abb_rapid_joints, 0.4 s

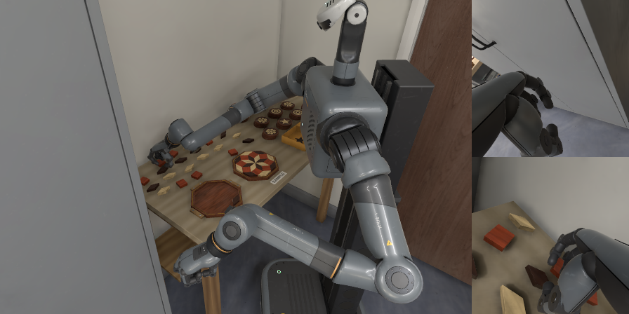R joints 38 40 -52 87 17 -75 81, 657 -211 27, 0 0 -100, 88 -48 0, 15, tips 18 25 108, 26 68 109, 6 44 75, -13 40 67. L joints -21 53 0 135 26 -70 42, 446 364 105, 0 1 -100, -98 -18 -1, 13, tips 17 -26 108, 26 -67 109, 6 -44 74, -13 -40 67. Torso joints 685. Base. Camera 331 872 868, 2 -80 -59, -100 -1 -1
T_ROB_R: MoveAbsJ [37.8,39.6,-52.3,87.1,17.4,-75.3,81.5], vmax, fine, tool0;
T_ROB_R: g_MoveTo 14.6;
T_ROB_R: Set_thumb [17.6,24.9,107.5];
T_ROB_R: Set_index [25.9,67.9,109.1];
T_ROB_R: Set_middle [5.6,44.1,74.8];
T_ROB_R: Set_ring [-13.1,40.1,67.1];
T_ROB_L: MoveAbsJ [-21.0,53.2,0.4,135.1,26.3,-70.1,41.6], vmax, fine, tool0;
T_ROB_L: g_MoveTo 12.9;
T_ROB_L: Set_thumb [17.3,-26.0,107.7];
T_ROB_L: Set_index [25.8,-67.0,109.2];
T_ROB_L: Set_middle [5.6,-43.8,74.5];
T_ROB_L: Set_ring [-13.1,-40.0,66.6];
Set_torso [685.5];
Set_base [0.0,0.0,0.0];

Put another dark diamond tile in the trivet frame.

T_ROB_R: MoveAbsJ [37.3,38.1,-53.3,84.3,16.0,-73.2,82.1], vmax, fine, tool0;
T_ROB_R: g_MoveTo 15.0;
T_ROB_R: Set_thumb [17.5,24.6,108.2];
T_ROB_R: Set_index [25.8,68.2,108.5];
T_ROB_R: Set_middle [5.6,43.9,74.5];
T_ROB_R: Set_ring [-13.1,40.1,67.2];
T_ROB_L: g_MoveTo 13.0;
T_ROB_L: Set_thumb [17.2,-26.1,107.7];
T_ROB_L: Set_index [25.3,-67.1,109.2];
T_ROB_L: Set_middle [5.6,-43.8,74.6];
T_ROB_L: Set_ring [-13.1,-40.0,66.7];
